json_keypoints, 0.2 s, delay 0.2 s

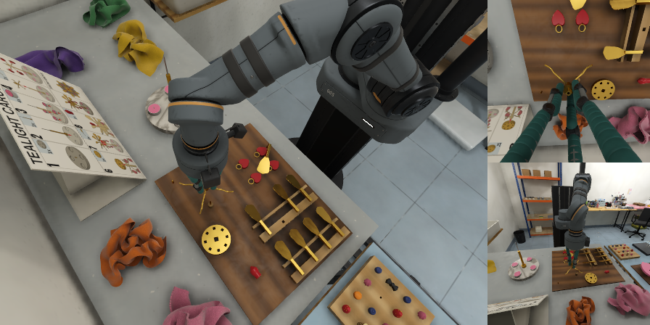R 580 -48 105, 1 0 -100, -62 79 0, 22. Base. Camera 705 164 700, -35 -30 -89, -75 66 8
{"arm": {"points": [579.3, -48.5, 225.3, 593.3, -64.5, 105.3, 567.7, -31.8, 105.2]}, "base": [0.0, 0.0, 0.000]}

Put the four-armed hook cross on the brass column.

{"arm": {"points": [546.4, -140.3, 277.6, 556.1, -153.3, 157.5, 538.1, -125.1, 157.7]}}
